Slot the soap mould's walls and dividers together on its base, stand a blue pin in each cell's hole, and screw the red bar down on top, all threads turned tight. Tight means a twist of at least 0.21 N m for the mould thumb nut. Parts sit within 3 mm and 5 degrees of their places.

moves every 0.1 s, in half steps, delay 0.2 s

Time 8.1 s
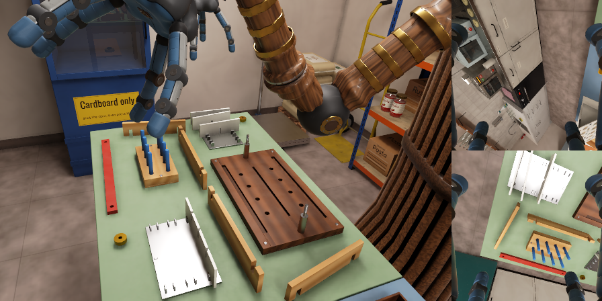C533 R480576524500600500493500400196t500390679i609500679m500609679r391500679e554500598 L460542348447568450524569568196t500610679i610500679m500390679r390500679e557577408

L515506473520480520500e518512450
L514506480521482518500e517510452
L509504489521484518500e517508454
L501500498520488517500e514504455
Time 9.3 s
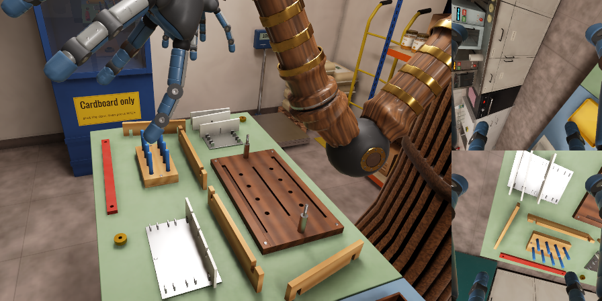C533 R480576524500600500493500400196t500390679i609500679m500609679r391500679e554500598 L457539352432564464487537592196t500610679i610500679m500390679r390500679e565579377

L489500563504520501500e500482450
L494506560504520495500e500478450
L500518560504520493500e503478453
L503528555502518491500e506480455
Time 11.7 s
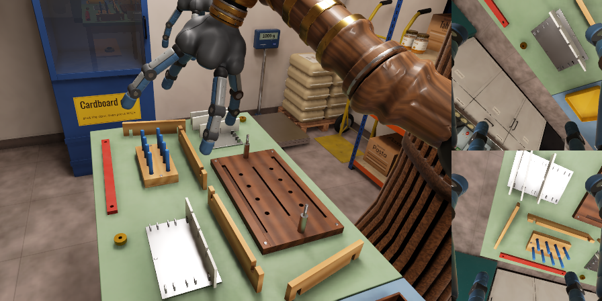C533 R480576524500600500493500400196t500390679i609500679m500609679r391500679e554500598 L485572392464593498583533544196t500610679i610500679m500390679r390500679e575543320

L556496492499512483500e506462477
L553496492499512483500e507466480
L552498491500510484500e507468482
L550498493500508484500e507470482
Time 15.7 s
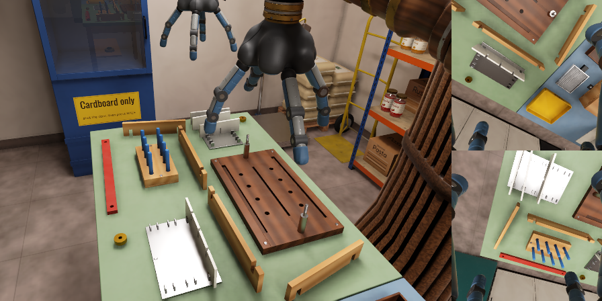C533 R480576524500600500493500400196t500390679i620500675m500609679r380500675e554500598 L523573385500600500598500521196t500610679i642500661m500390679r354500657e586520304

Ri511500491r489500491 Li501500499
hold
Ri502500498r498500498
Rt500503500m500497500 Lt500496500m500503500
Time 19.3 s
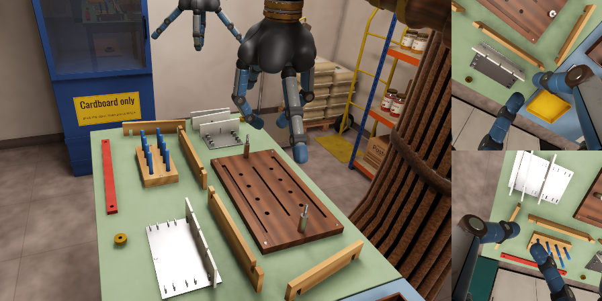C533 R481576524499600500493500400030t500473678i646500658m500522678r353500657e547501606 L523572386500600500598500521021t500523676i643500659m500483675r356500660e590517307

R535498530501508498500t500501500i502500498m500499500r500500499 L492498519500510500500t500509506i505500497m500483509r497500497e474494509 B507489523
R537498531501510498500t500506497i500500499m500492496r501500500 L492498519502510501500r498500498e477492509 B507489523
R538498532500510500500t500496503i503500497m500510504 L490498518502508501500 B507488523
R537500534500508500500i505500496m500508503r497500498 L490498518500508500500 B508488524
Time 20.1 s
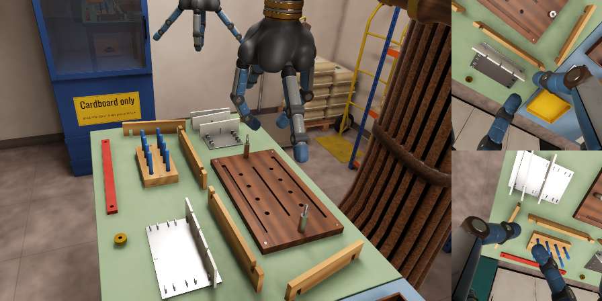C533 R481576525499600500493500400029t500475679i646500658m500524678r358500662e534501615 L523572386500600500598500521030t500525679i645500659m500475679r354500658e596516313

R535498530500508500500i504500496 L492498519500508500500 B507489522
R532498527501508498500r495500496 L493498515502508501500 B507489521
R531498526501508498500i504500496r495500496e522498521 L493498515502508501500 B506490520
R529500524500508500500e520496517 L493500515500508500500 B506491519
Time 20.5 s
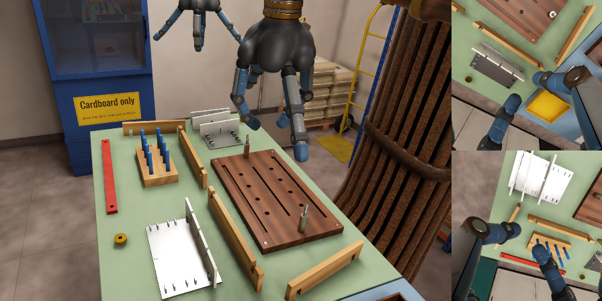C533 R481576525500600500493500400030t500475679i643500660m500525679r359500662e528502619 L523572386500600500598500521030t500525679i645500659m500475679r354500658e598515316

R528498523500508500500i503500498 L494500513500508500500 B506491518
R526498519500506500500 L495498512500506500500 B505492517
R523498519500506500500 L495498512500506500500 B504493515
R521498518 L497498510 B504493513
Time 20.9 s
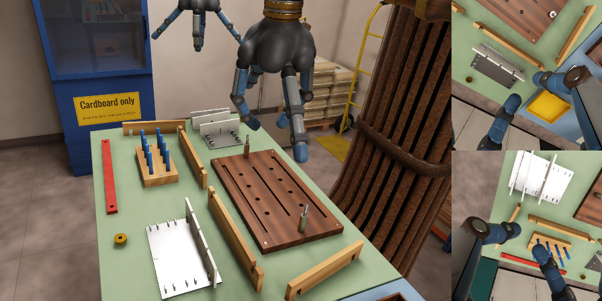C533 R481576525499600500493500400030t500475679i644500659m500525679r354500658e522501621 L523572386500600500598500521030t500525679i645500659m500475679r354500658e601515318

R518498515501504498500 L498500509500504500500 B504494511
R515500513501504498500 L498500509500504500500 B503495509
R512500510500504500500 L498500506 B502496507
R510498506 L500498503500502503500 B502497506
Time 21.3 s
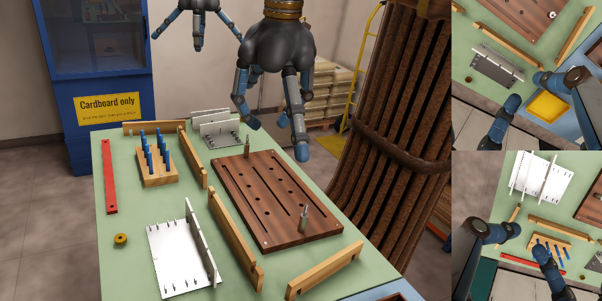C533 R481576525500600500493500400030t500475679i646500657m500525679r354500658e518502622 L523572386501600500598499521030t500525679i645500659m500475679r354500658e602515320

R510498503 L502498501 B501499504
L503498500500502500500
hold
hold
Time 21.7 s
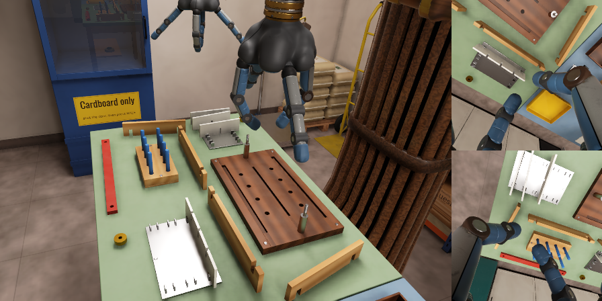C533 R481576525500600500494500400030t500475679i646500657m500525679r354500658e516502623 L523572386500600500598500522030t500525679i645500659m500475679r354500658e604515321

R502498501
hold
hold
hold
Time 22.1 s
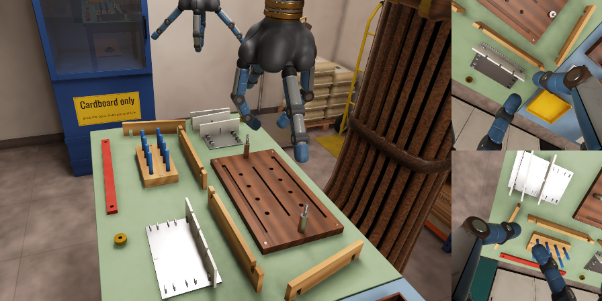C533 R481576524500600500494500400030t500475679i646500657m500525679r354500658e516502623 L523572386500600500598500521030t500525679i645500659m500475679r354500658e603515321

L499522502500496500500t500498499m500502499
L492548504500492500500t500495498i499500500m500506497r503500503
L488568505500488500500t500498499i501500499m500502499r500500501
L485582506500486500500t500496499i500500499m500505498r503500503e492546516
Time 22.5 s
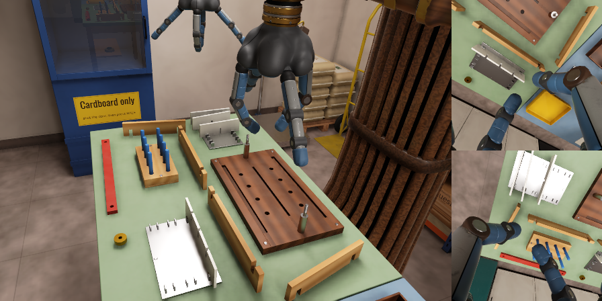C533 R481576525500600500494500400030t500475679i646500657m500525679r354500658e516502623 L522576386500600500597500523029t500524679i644500659m500476678r354500658e603516321

L481590507499486502500t500502501i505500496m500497502r499500499e490548518
L481594507499484502500e490552521
L482596509500484503500i503500497e492552522
L484594507500484503500i504500496r498500498e492552525
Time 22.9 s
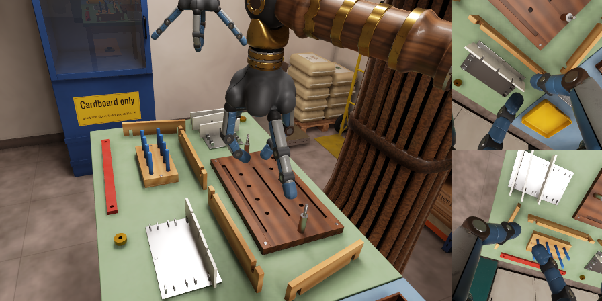C533 R481576524500600500494500400030t500475679i646500657m500525679r354500658e516502623 L518594387501600500594499533024t500522678i642500662m500479677r356500660e601526324

L482594506500484503500e491550526
L481594507500484503500r497500497
L482590509499486502500
L486580507499486502500
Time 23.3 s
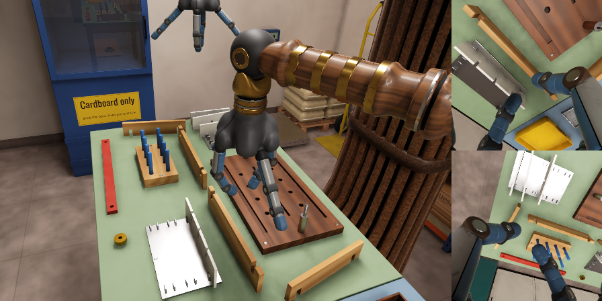C533 R481576525500600500494500400030t500475679i646500657m500525679r354500658e516502623 L513616389501600500589499545028t500523679i642500661m500476679r357500660e600537330

L491562505500488503500
L496542502500492503500e496520515
L500522500
hold
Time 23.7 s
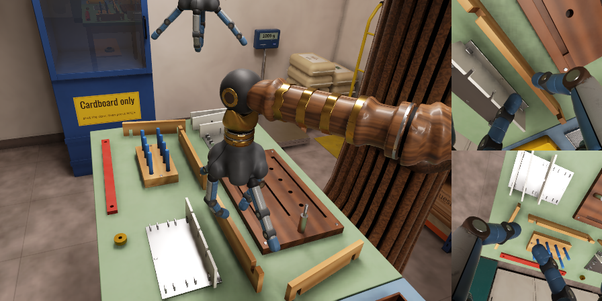C533 R481576525500600500494500400030t500475679i646500657m500525679r354500658e516502623 L510632390501600500585499553028t500524679i642500661m500476679r356500660e598547336

hold
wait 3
L501498498
hold
L503500497
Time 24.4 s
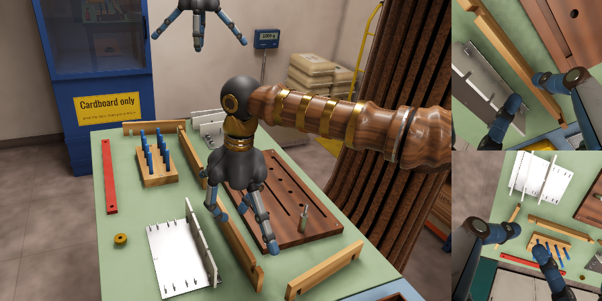C533 R481576525500600500494500400030t500475679i646500657m500525679r354500658e516502623 L510634390500600500584500554028t500524679i642500661m500476679r356500660e598548336

hold
hold
hold
L502514501
L502530501
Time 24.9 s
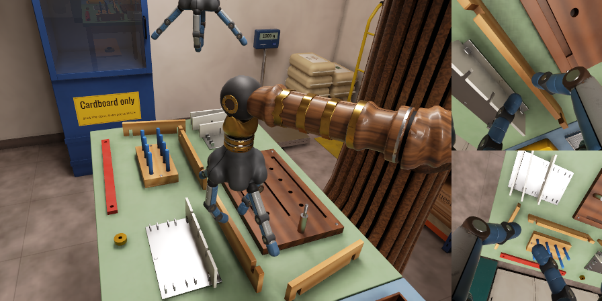C533 R481576525500600500494500400030t500475679i646500657m500525679r354500658e517502623 L510634390500600500584500554028t500524679i642500661m500476679r356500660e599548336

L503536500
L504536501
L504530501
L503522500499500502500t500498500i504500496m500503500r498500498e493504505
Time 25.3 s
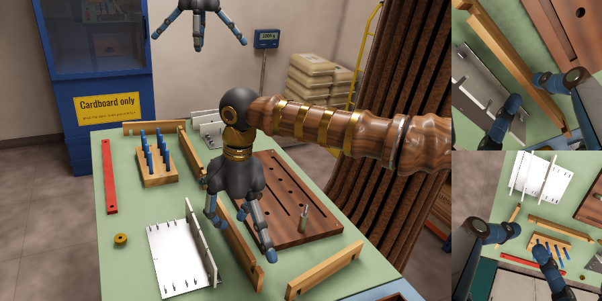C533 R481576525500600500494500400030t500475679i646500657m500525679r354500658e516502623 L510640390500600500584500554028t500524679i642500661m500476679r356500660e599551338

L503514500t500495500m500505500
L503508500
Lt500495500i504500496m500505500r497500497
Lt500495500m500505500
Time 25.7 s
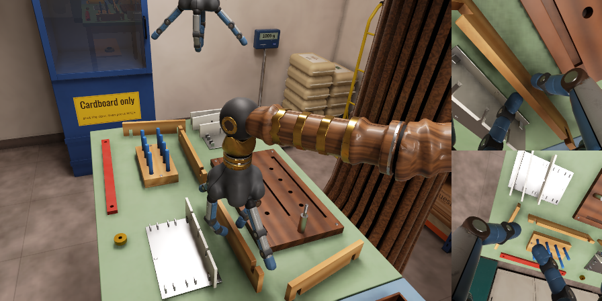C533 R481576525500600500494500400030t500475679i646500657m500525679r354500658e517502623 L510645390500600500584500554022t500520679i642500661m500479679r357500661e598552339

Lm500505500
Lt500495500m500506500
Lt500495500m500506500
Lt500495497m500508495
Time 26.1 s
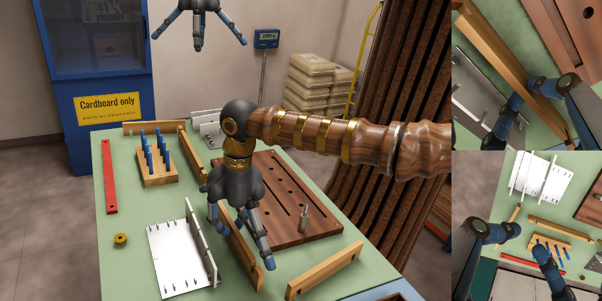C533 R481576525500600500494500400030t500475679i646500657m500525679r354500658e516502623 L510645390500600500584500554011t500515679i641500662m500484679r358500661e599553339

R503502497500498500500m500499500 L501498498t500484489i502500499m500525482r499500499
R503514484500486500500t500501500 L501494498t500473480i498500502m500539467r503500503
R502528470500472500500 L503488500t500470477i494500505m500542464r507500505
R501536462500464500500 L503480500t500471478i492500506r508500506
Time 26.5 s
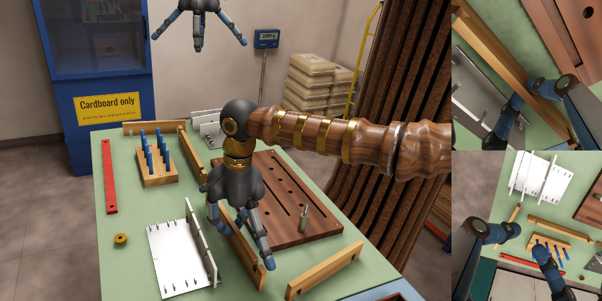C533 R481576524500600500495500400030t500475679i646500657m500524679r354500657e516502623 L510645390500600500584500554006t500513678i642500662m500487678r359500662e599553339

R499538460500462500500 L503474500i491500506r508500506
R501538462499462502500 L505462512497500500500t500472479i494500505r508500505
R504536461499464502500 L509456533497502500500i492500505r507500505
R502536463499464502500e468510463 L514462564496504502500i492500505r504500503e470494508
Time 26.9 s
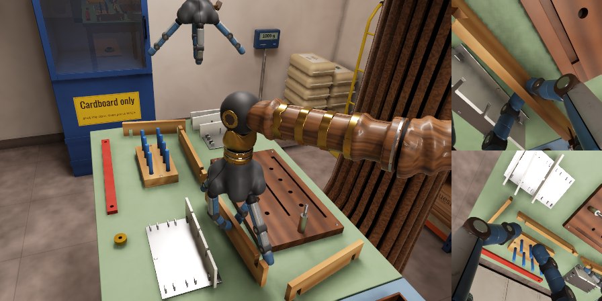C533 R480585516500600500523500403028t500476679i646500657m500524679r354500657e511506616 L510641390500600499584500554005t500512677i632500668m500487678r367500668e599552338

R500538463500464500500 L521472588493506502500r504500503
R500538463500464500500 L525476601493506502500i495500503r499500500
R501538462499464502500 L524478606493506502500
R501538462499464502500 L523484597493506502500i496500502e445512540
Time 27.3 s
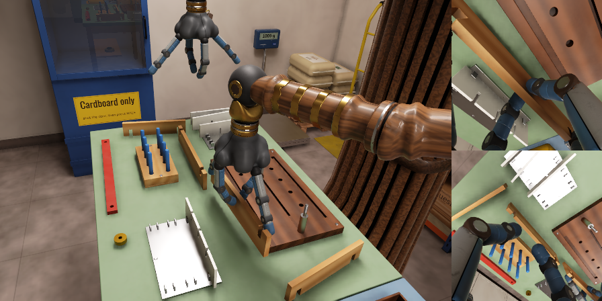C533 R480594507501600500549500413028t500476679i646500657m500524679r354500657e505509609 L513633406498600495586504551005t500512677i625500673m500487678r373500672e594551340

R501538462499464502500 L520490585494504500500e449510539
R501536462499462502500 L515506557496504502500
R501536462499462502500 L508520530i498501501
R501536459499464502500 L505516509
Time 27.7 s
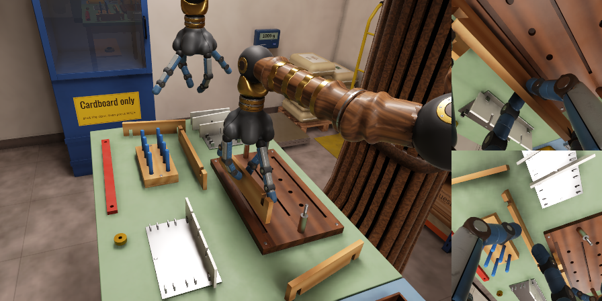C533 R480603499501600500572500430028t500476679i646500657m500524679r354500657e499512601 L517631426497599491588507548005t500512677i621499675m500488678r372500672e583554348

R501538459502464501500
R502538460500464500500
R501538462499464502500e481510458
R500536463499464502500
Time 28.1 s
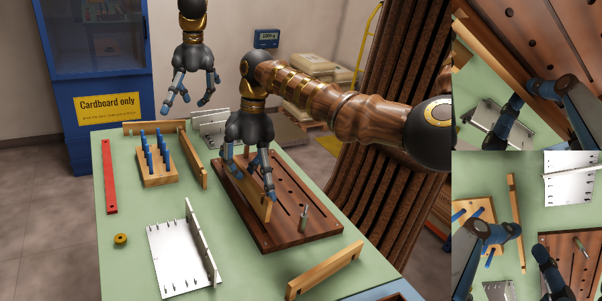C533 R479611490501600501589500454028t500476679i646500657m500524679r354500657e494515591 L518634428496599490588508547005t500512677i621500675m500487678r372500672e582556351

R501536462499464502500
R501538462499464502500
R501540464499464502500
R501540467499464502500
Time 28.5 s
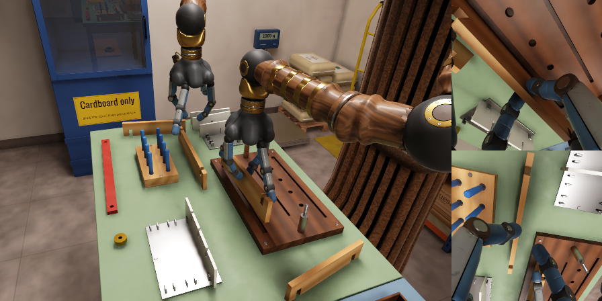C533 R479620482500600500598500480028t500476679i646500657m500524679r354500657e490518582 L518634428496599490588508547005t500512677i621500675m500487678r372500672e582556351

R502542473500464500500
R501544480500466500500
R502538488499472502500
R504522495499484502500
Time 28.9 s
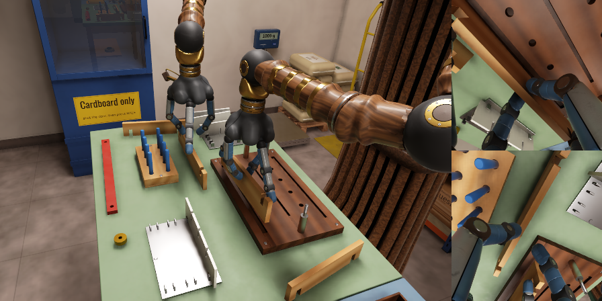C533 R478630475501600500600499509028t500476679i646500657m500524679r354500657e488521573 L518634428496599490588508547005t500512677i621500675m500487678r372500672e582556351

hold
hold
hold
hold
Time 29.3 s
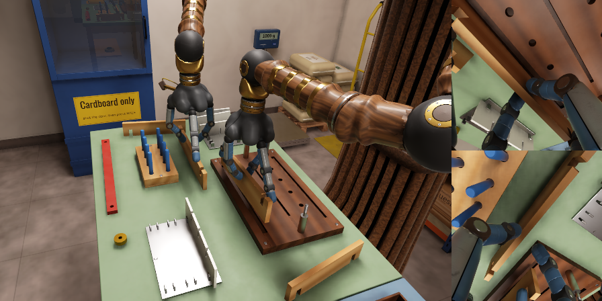C533 R478634474500600500598500519028t500476679i646500657m500524679r354500657e487523570 L518634428496599490588508547005t500512677i621500675m500487678r372500672e582556351

hold
R501498498
hold
R501498498
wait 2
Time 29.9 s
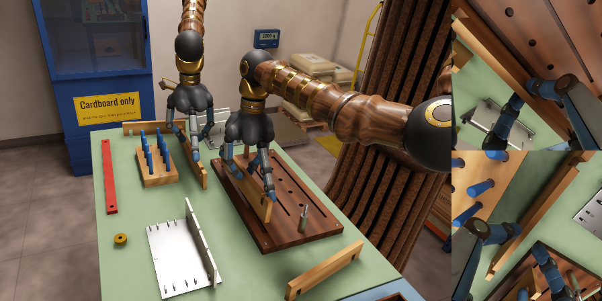C533 R478634474500600500598500519028t500476679i646500657m500524679r354500657e487523570 L518634428496599490588508547005t500512677i621500675m500487678r372500672e582556351

hold
L502508501
L502518501500502497500
L502516501
L503508500
L503504500
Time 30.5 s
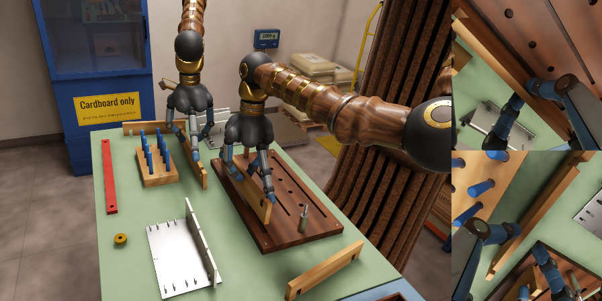C533 R478634474500600500598500519028t500476679i646500657m500524679r354500657e487523570 L518636428497599490588507546005t500512677i621500675m500487678r372500672e582557351

L503504500
L504502501
L507500501
L507500501
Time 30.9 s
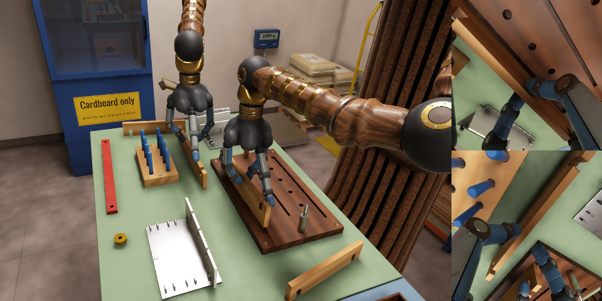C533 R478634474500600500598500519028t500476679i646500657m500524679r354500657e487523570 L518638428497599490589507546005t500512677i621500675m500487678r372500672e582558352

L507500501
L506498502
L506498502
L502500501501500496500
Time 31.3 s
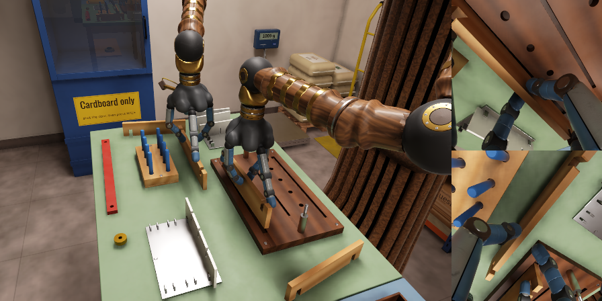C533 R478634474500600500598500519028t500476679i646500657m500524679r354500657e487523570 L519638428497599490588507546005t500512677i620500675m500487678r372500672e582558352

L496502499504500493500
L493504499504500493500
L496506502504500493500
L499506502504500495500
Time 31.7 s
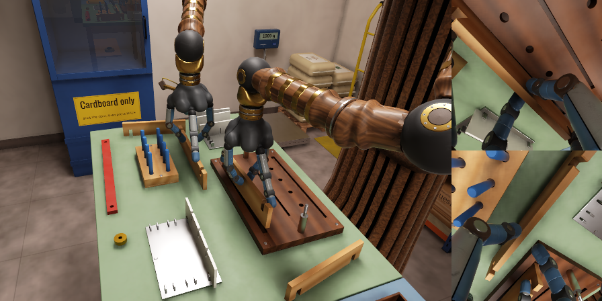C533 R478634474500600500598500519028t500476679i646500657m500524679r354500657e487523570 L519639429500600491588504546005t500512677i620499675m500488678r372500672e582558352

L502504501504500501500
L502504501506500502500
L502504501506500502500e504500495
Re497496495 L503504500
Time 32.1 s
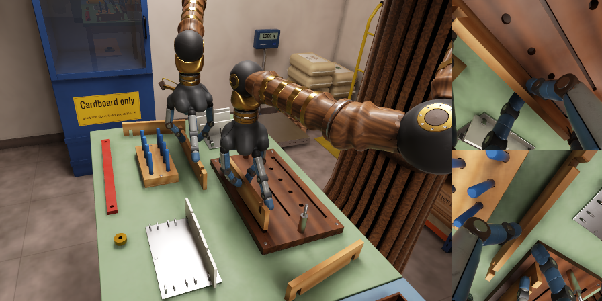C533 R478634474500600500598500519028t500476679i646500657m500524679r354500657e487523570 L518640429503600494588500547005t500512677i620500675m500487678r372500672e582559353

L503502500503500503500i498500500
L503502500
L503502500504500501500i498501501
L501502498i497501501
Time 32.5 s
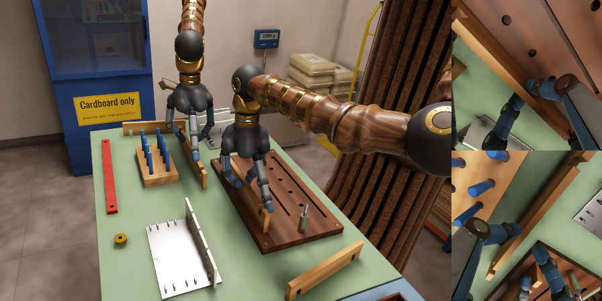C533 R478634474500600500598500519028t500476679i646500657m500524679r354500657e487522569 L518641429502600497588500547005t500512677i620499676m500487678r372500672e584559352

L501502498503500503500
L503502500502500501500
hold
hold
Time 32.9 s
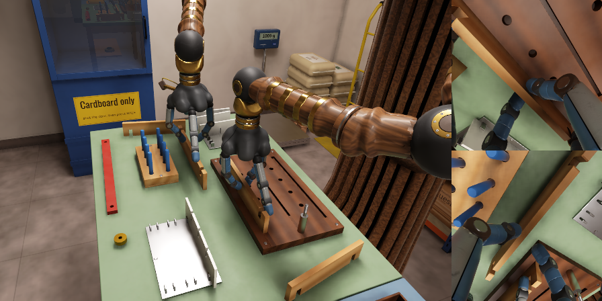C533 R478634474500600500598500519028t500476679i646500657m500524679r354500657e487522569 L518642428501600500588499547005t500512677i617499676m500488678r372500672e586560351

R503514500 Lt500478485m499533476r499500499
R503530500 L503498500t500492495m500512493r499500500
R504536501 Lt500501500i501500500m500499500
R502534501 L503498500t500501500i501500500m500499500r499500499
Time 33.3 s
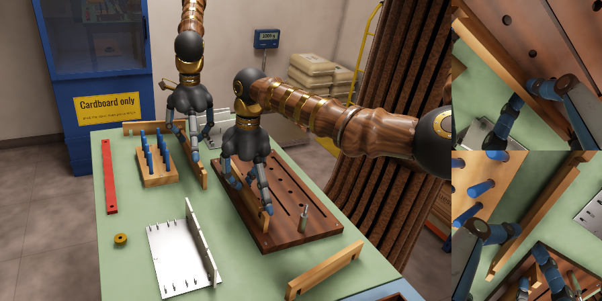C533 R478635474500600500598500519028t500476679i646500657m500524679r354500657e487523569 L518642428501600500588499547005t500512677i616499677m500487678r372500672e586560351

R503530500 L503494500t500501500i499500500m500498500
R503524500t500503500m500497500 L503488500t500502499i499500500m500498499
R502514501t500505500m500495500 L501480498t500505499i505500497m500494499r498500499
R503506500t500505500m500495500 L500470500t500508500i515501492m500493500r489500493
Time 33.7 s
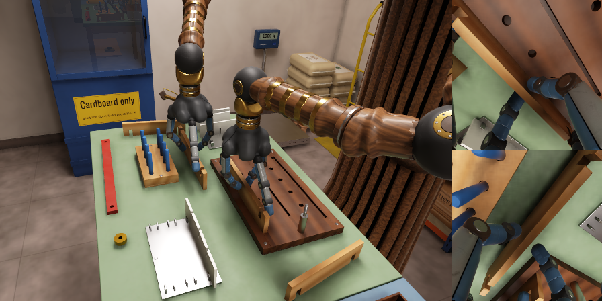C533 R478643474501600500598499519028t500476679i646500657m500524679r354500657e488528568 L518642428501600500588499547011t500515678i617499677m500485679r373500672e586560351

Rt500505500m500494500 L502460501t500506501i522501487r487500491
Rt500505500m500494500 L504456501i520501488r487500489
R502498501t500505500m500494500 L503472500r491500492e490486494
Rt500505500m500494499 Li509500493r494500495
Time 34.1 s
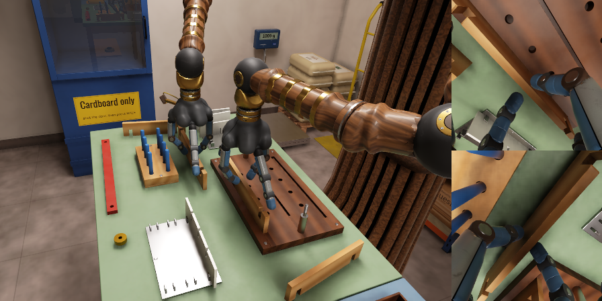C533 R478646474500600500598500519018t500482679i646500657m500519679r354500657e489530567 L518636428501600500588499547024t500522678i628500670m500479678r365500666e585558350

Rt500501500m500493499 L502498501i506500495r496500497
Rt500511493i497500503m500482489r502500502
Rt500523484i493500506m500467475r505500505
Rt500532476i492500506m500457462r508500506
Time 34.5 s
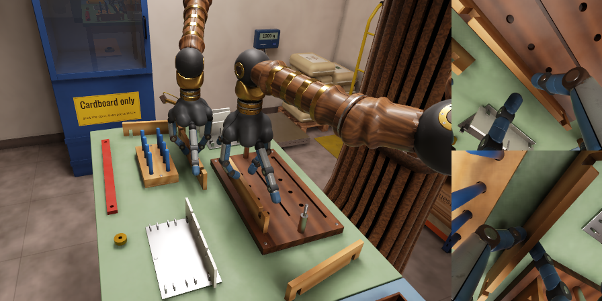C533 R478645474500600500598500519009t500486680i646500657m500514680r354500657e489530567 L518632428501600500588499547026t500523679i643500660m500478678r355500658e584556349

Ri492500506m500459464r508500507
Ri492500506m500458464r508500506
Ri492500505r508500506
Ri492500505r508500506
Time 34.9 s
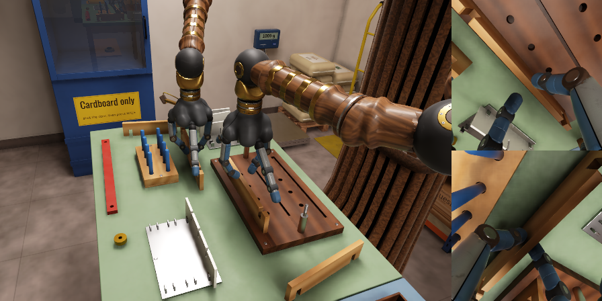C533 R478646474500600500598500519005t500487678i638500664m500512678r361500663e489530567 L518632428501600500588499547026t500523679i646500658m500478678r354500658e584556349

Ri492500505r508500505
Ri492500505r507500505
Ri492500505r504500502 L500488494t500498500m500501500
Ri491500504r504500502 L491470482500502500500t500493497i498500501m500511495r501500501
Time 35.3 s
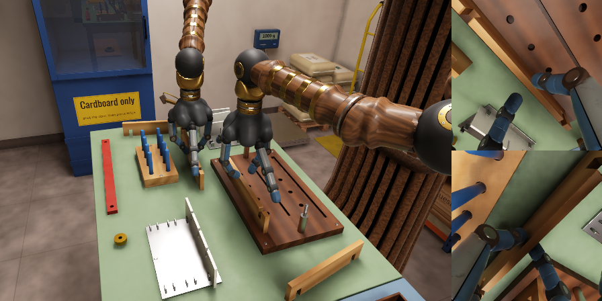C533 R478646474500600500598500519005t500487678i629500670m500512678r369500670e489530567 L518632428501600500588499547026t500523679i646500658m500478678r354500658e584556349

Ri492500504r499500499 L478466458500504500500t500499500i500499500m500501500r500500499
L461478431500506500500t500496498i499500500m500506497r501500500
R503494500 L450490414500506500500t500487492i495500504m500518489r503500503e503464471
R503490500 L448496407500506500500t500501501i501500500m500499501r497500497e503464474
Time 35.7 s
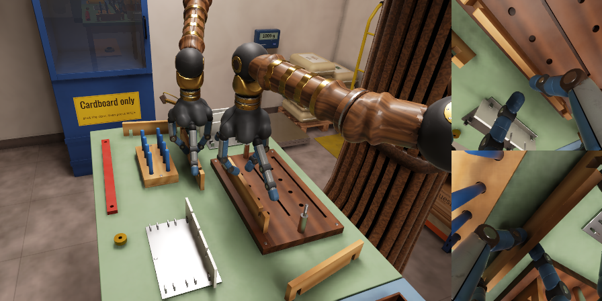C533 R478646474500600500598500519005t500487678i619500675m500512678r379499676e489530567 L515627424501600500589499545015t500518677i645500659m500483676r355500658e584553346

R502484501 L446498405499506502500t500494497i498500502m500509495r497500498e502468478
R502476501 L446500405499506502500t500489494i494500505m500516490r502500502e499472483
R503462500 L448504409500506503500t500504502i502500498m500495503r498500498e495476488
R506446500 L451510415499506502500t500499500i499500501m500502500r502500502
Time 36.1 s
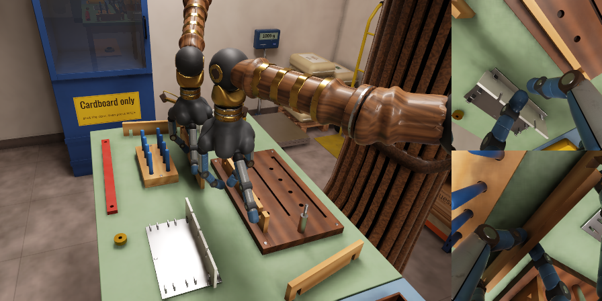C533 R478644474500600500598500519005t500487678i616500677m500512678r376499674e489528568 L503626404501600500591499541007t500515675i644500659m500489674r357500660e585546341

R517430496498498499500 L464518434499506502500t500509505i506500495m500486508r496500496
R532418490e488458505 L478530461m500490506
R551416483500498497500e487460497 L491528482t500506504
R570424475498498496500e489472485 L501514496499502502500r495500496
